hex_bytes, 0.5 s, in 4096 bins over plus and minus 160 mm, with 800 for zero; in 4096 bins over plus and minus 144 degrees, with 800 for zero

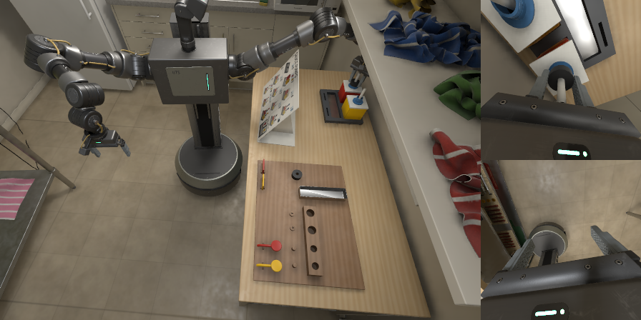R -502 795 542, 0 100 0, -100 0 -4, 110. L 633 810 1036, 0 100 0, -67 0 74, 44. Base. Camera 949, 2 84 55, 100 -2 0

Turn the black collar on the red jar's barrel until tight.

8008008008008008000007FE80080480380091FADE800800800
